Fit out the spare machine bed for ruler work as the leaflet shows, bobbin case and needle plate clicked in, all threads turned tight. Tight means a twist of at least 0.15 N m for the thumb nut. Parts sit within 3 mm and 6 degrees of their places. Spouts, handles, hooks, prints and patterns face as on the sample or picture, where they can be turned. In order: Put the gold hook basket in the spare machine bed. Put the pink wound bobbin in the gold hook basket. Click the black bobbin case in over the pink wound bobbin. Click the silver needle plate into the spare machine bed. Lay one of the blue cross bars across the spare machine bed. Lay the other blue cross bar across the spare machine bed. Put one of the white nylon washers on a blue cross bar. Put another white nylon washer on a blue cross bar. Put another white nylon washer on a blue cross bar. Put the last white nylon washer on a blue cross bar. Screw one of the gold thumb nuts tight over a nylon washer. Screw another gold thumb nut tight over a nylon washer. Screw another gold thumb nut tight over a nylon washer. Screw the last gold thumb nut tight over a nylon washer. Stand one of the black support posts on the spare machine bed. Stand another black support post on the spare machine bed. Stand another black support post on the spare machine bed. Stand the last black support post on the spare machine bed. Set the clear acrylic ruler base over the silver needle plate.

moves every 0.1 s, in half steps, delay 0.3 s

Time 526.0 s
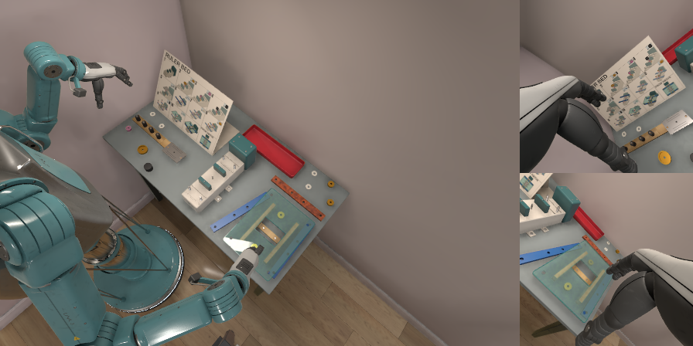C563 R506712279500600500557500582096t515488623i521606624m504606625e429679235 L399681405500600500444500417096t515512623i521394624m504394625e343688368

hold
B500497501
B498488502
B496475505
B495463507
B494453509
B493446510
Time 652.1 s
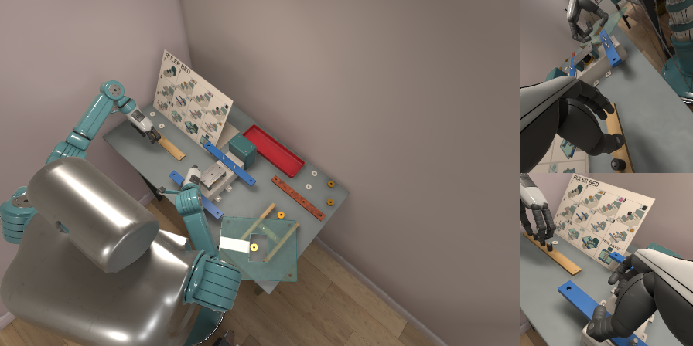C563 R450744359458588521540497592024t516519606i516575608m506543574e486747274 L406749409500600500412500548035t515478624i524428625m506428625e359712361

Lt500504501i499495501m500504498
Lt500514502i497484502m499517487
Lt500526501i494474500m499524471
Lt500528499i493475498m500523456
Lt500522497i494482496m501512467
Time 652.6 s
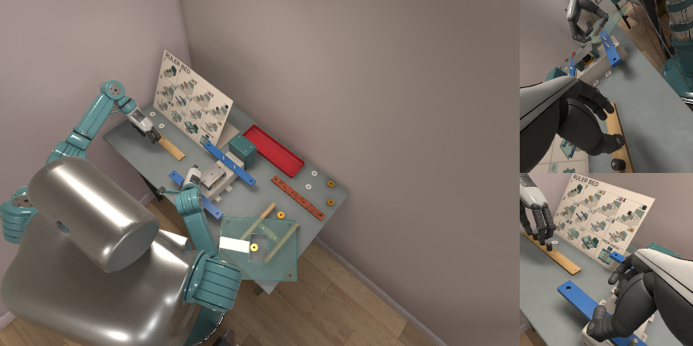C563 R450744359458588521540497592024t516519606i516575608m506543574e486747274 L406749409500600500412500548037t515480624i523425626m506431624e359712361

hold
Li499497499m500501494
Lm500500495
R503500500t500502500i500497500 L500500500500498500500t501498501i500503501
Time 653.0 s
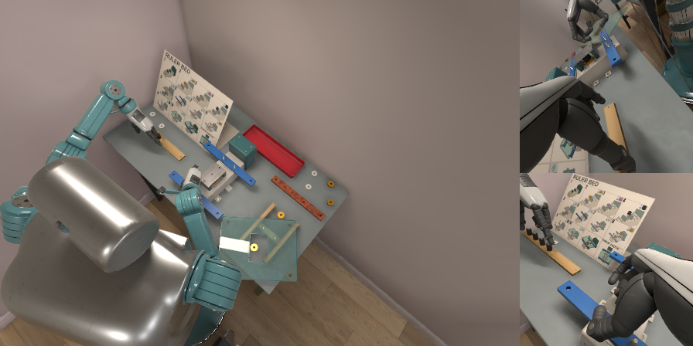C563 R450744359458588521540497592024t516519606i516575608m506543574e486747274 L406749409500600500412500548068t515510624i516397625m506457580e359712361

R521490502499498498500i500497499e523500515 L500502507500486500500t501492501i500510501m500499498
R544482505498496497500t500507499i501493498m500500498e555496531 L499504513498472501500t500489501i500512501
R573490508498494494500t500499500i500499500m500501500e600488536 L500506520498460501500t500487501i500511497
R595502512497492492500t501504499i501495499m500500499e620482521 L501506524498452501500i500510490
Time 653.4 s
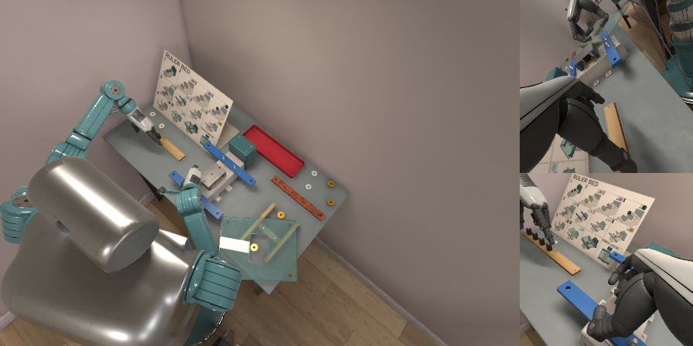C563 R451744359458588521539497592023t516520606i516573608m506543574e486747274 L406749409500600500412500547069t515511623i515398625m506457574e359712361

R608510512496490491500t500499501i499502501m500500501e608480502 L502506526499448498500t500495499i500512483
R611516513496490491500i500502501m500500501e589478487 L499508526499446498500t500499497i501510485
R611520513496490491500 L499508526498446501500t500495493i501510491
R611522513496490491500t500499500 L502508526498446501500t500490486i500503497
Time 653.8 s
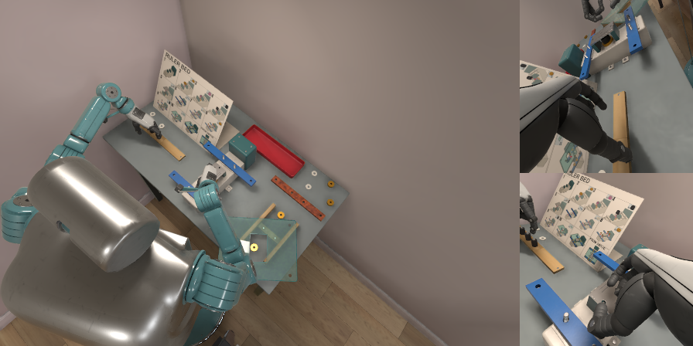C563 R467742361461591517535497594018t517523606i517569607m506544573e504745279 L407751414499600498402500518046t515497626i515416620m506456574e357715359

R611524513496490491500 L502508526499446498500t500489484i500504500
R610526511497490490500 L499508526499446498500t500490487i500502500
R610526511497490490500 L499508526499446498500t500495497i500501500
R610526511498492491500 L501510524499446498500t500497500i501506498m500500499
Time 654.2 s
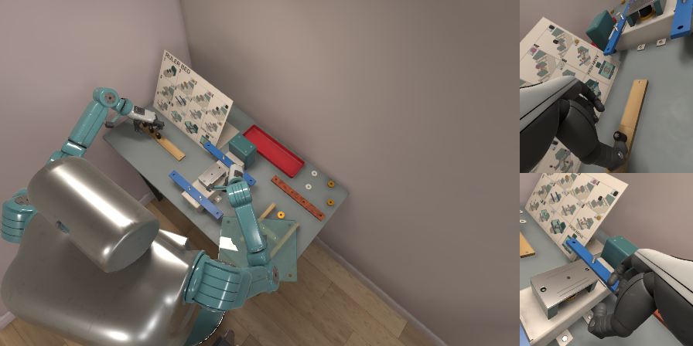C563 R494747364467594511526498596020t516522607i517572608m506544574e525739275 L407752420501600497404500474031t516487613i516426607m506456574e355719355

R608526512498492491500 L501510524499446498500t500499499i500501500m501500500
R608528512497490490500 L501512524499446498500t500500499i500502500
R608530512497490490500 L501512524499444498500t501490496i501508498m500500498
R610530511497492490500 L501512524500444500500t501498499i500499500m499500500
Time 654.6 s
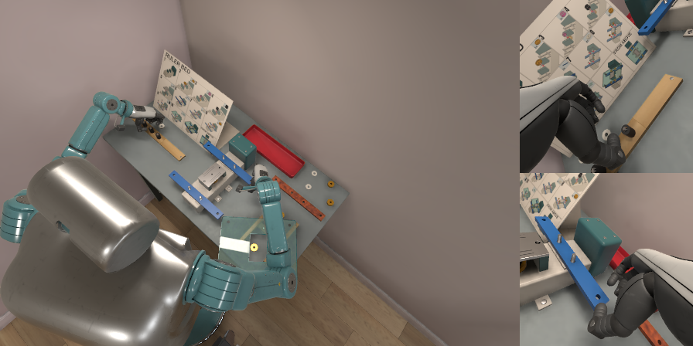C563 R515752365472596507520498598020t516522606i517572608m506544574e534734272 L407754425503600496418500442024t516481609i517430607m506456574e354722353

R608530512497492490500 L502512523500446500500t501499500
R608530512497490490500 L501512522499446498500i499494502
R607532511500490490500 L501514522499446498500m500500501
R607530511500490490500 L499514523500446497500
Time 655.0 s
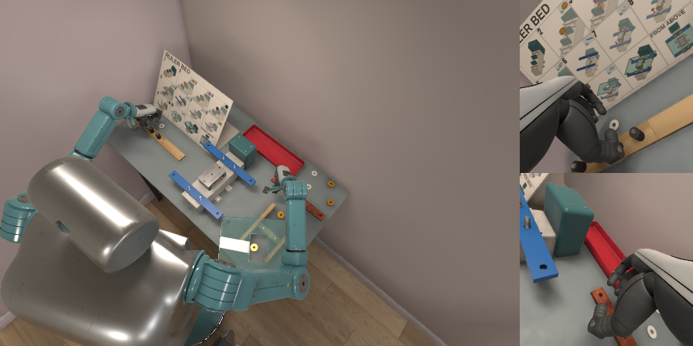C563 R538758368478598503513499599020t516522606i517572608m506544574e542727271 L407757430505600497448500415017t517476606i517432606m506456573e357725350

R601530510497492490500 L499516523500446497500
R590526508497492490500 L500518520500446500500
R569522506500494493500 L501518519500446500500
R551516505501496494500 L500518517502446499500
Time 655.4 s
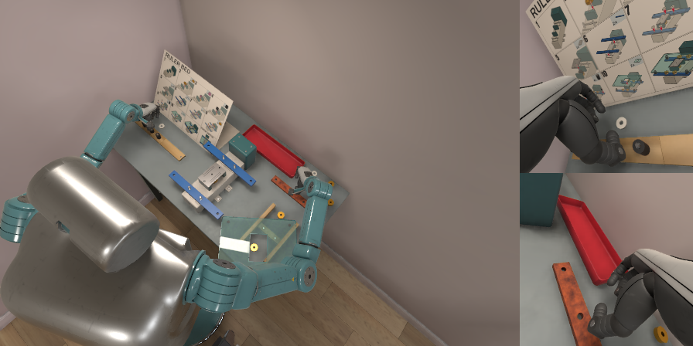C563 R563766371485599501505500600020t516522606i517572608m506544574e547721279 L407760435508600499489500401021t517478607i517428608m506456574e366728349

R527510503 L499518516502444499500
L501522514502446499500e535488514
R500500500499500498500 L501522512502450499500e521480522
L499520508502454499500e520480520
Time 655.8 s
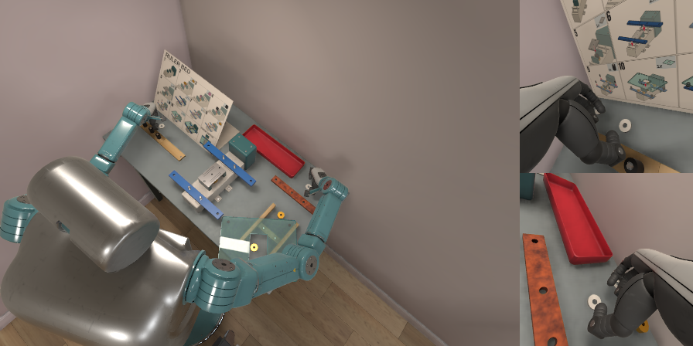C563 R575769372489599500502500600020t516522606i517572608m506544574e548718285 L407763439509600502524500403021t517478607i517428608m506456574e373729350

L500516503502464499500
L501512502500474500500
L500506500500486500500
hold
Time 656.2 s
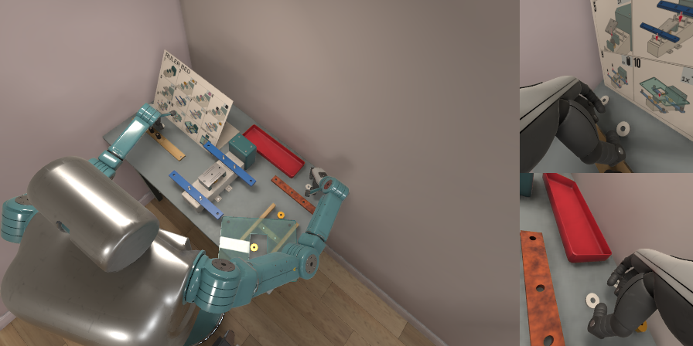C563 R575769372490599500502500600020t516522606i517572608m506544574e548718285 L407768441508599506556500417021t517478607i517428608m506456574e379725353

hold
L500500500
hold
L501508502
L502522503
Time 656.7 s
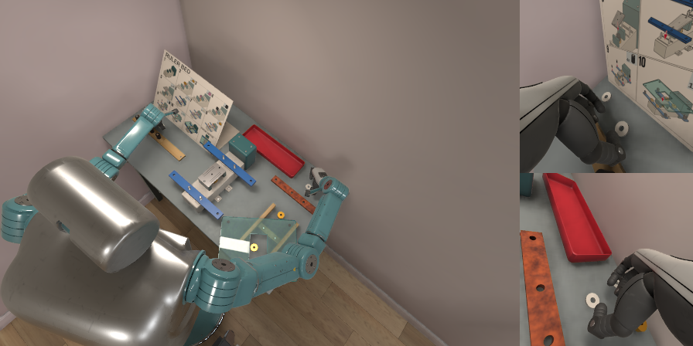C563 R575769372490599500502500600020t516522606i517572608m506544574e548718285 L407769441508599507563500423021t517478607i517428608m506456574e382724354

L504532502
L505538504
L504534502
L501526502499500498500
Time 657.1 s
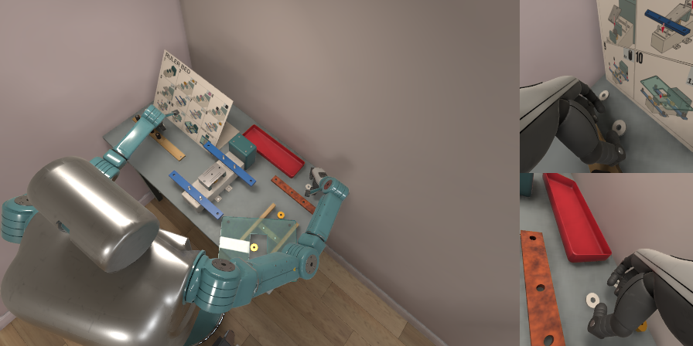C563 R575769372490599500502500600020t516522606i517572608m506544574e548718285 L407773442508599507563500423021t517478607i517428608m506456574e383724354

L500516500
hold
hold
Lt500497500i500503500
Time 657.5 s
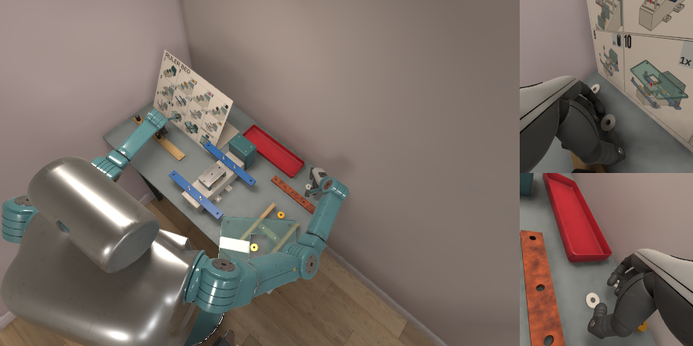C563 R575769372490599500502500600020t516522606i517572608m506544574e548718285 L408778442508599506563500422021t517478607i517428608m506456574e385724354

Lt501495500i501505500
hold
Li501505500
Lt500498500i500505500
Lt500498500i500505500
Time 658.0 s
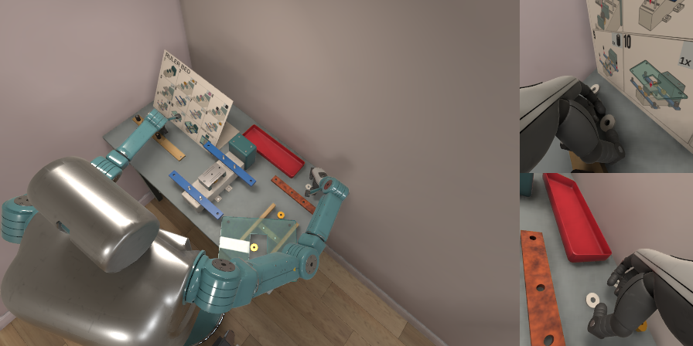C563 R575769372490599500502500600020t516522606i517572608m506544574e548718285 L408778442509599506563499422016t517475606i517432608m506456574e385723354

Lt500497500i500505500
Lt500496500i500505500
Lt500497500i500502500
Lt500499499i500501499
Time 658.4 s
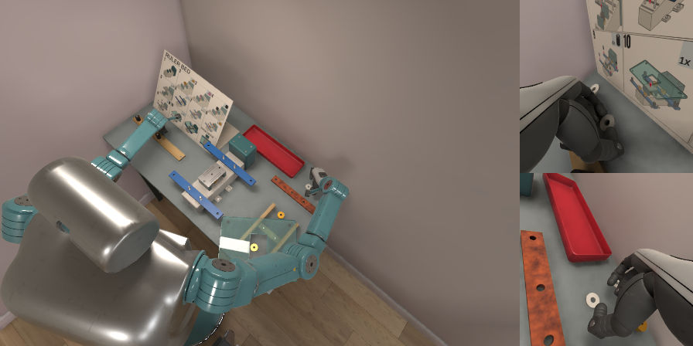C563 R575769372490599500502500600020t516522606i517572608m506544574e548718285 L408778442509599506563499422012t517473606i518437608m506456574e385723354

Lt500498498i500503498m500500497
hold
Lt501496499i501505499m500500497
Lt500496499m500500497
L499502498t500495498i501506498m500500497
L500490497
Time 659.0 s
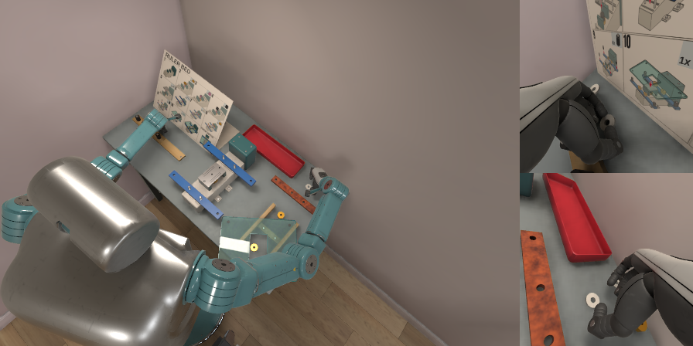C563 R575769372490599500502500600020t516522606i517572608m506544574e548718285 L408778442509599506563500422010t517472606i518438607m506456572e385723354

L504474492500502500500i501507497m500500497
L523462481500504500500
L547462466500508500500m500500497
L570462454500510500500
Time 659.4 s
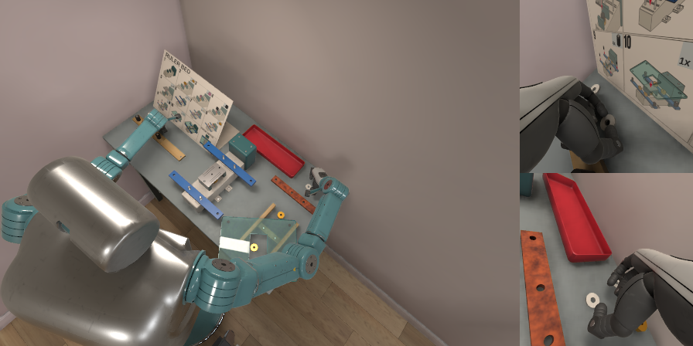C563 R575769372490599500502500600020t516522606i517572608m506544574e548718285 L408777442509599506563499422009t518471607i518437608m506456568e384724354

L583462447500512500500m500500497
L587462443498512501500
L591466441498512501500e535504487
L591466441500512500500m500499499e538500487
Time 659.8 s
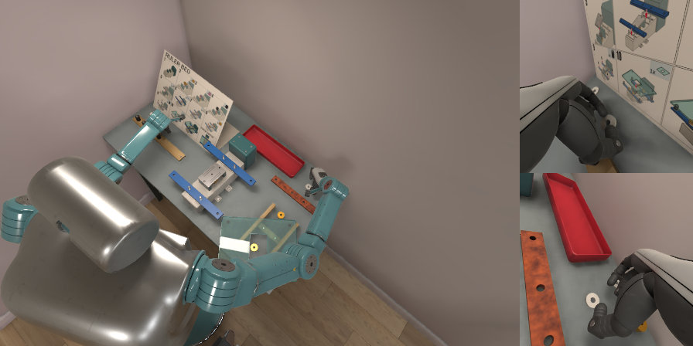C563 R575769372490599500502500600020t516522606i517572608m506544574e548718285 L417770435509599506559500419009t518471607i518437608m506456565e386727351

L590466444500512500500e534494492
L591468441500512500500e529484506
L591470441500512500500e523476518
L591474441499512498500e525468521
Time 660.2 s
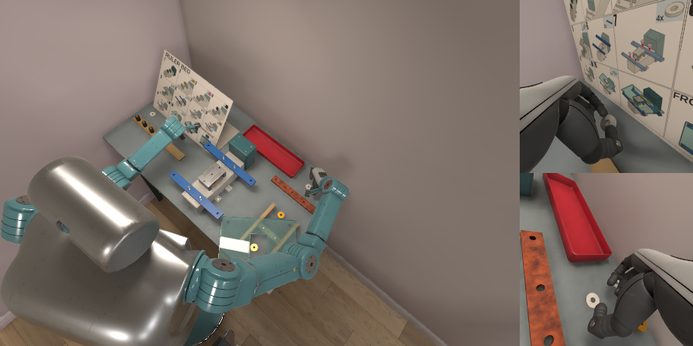C563 R575769372490599500502500600020t516522606i517572608m506544574e548717285 L438761421509599506551500414009t518471607i518437608m506456563e395728347

L591476441497512500500e533464521
L592476440497512500500e541458519
L592476443500512500500e546454516
L586480445500512500500e547452513
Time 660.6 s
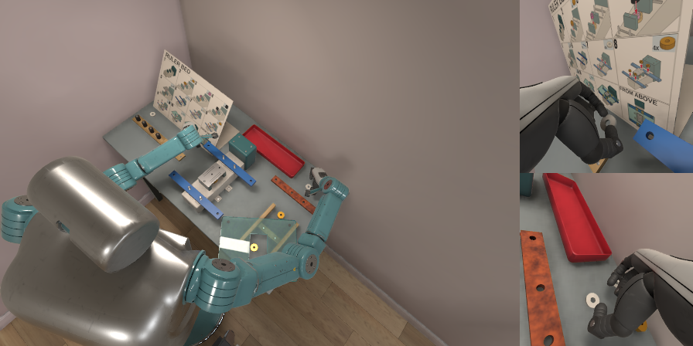C563 R575769372490599500502500600020t516522606i517572608m506544574e548717285 L457755409510599505543500410010t518471607i518437608m506455563e401722351

L575488450499510498500e544454510
L556502464499508498500e534466505
L535512480e523478501
L516510491
